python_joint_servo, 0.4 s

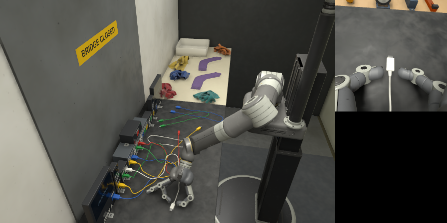R joints -84 74 -45 113 121 77 -72, 429 513 12, 15 72 -68, 99 -11 10, 26, tips 0 -26 158, 30 125 156, 0 23 160, -30 125 157. Torso joints 870. Camera 225 1206 1047, 24 -78 -58, -96 -27 -3
arm.servo_j([-1.474, 1.283, -0.785, 1.967, 2.112, 1.349, -1.260])
arm.gripper.move(0.026)
arm.move_thumb(0.000, -0.026, 0.158)
arm.move_index(0.030, 0.125, 0.156)
arm.move_middle(0.000, 0.023, 0.160)
arm.move_ring(-0.030, 0.125, 0.157)
torso.move(0.870)

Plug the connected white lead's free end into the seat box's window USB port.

arm.servo_j([-1.472, 1.290, -0.781, 1.962, 2.118, 1.348, -1.262])
arm.move_index(0.030, 0.126, 0.156)
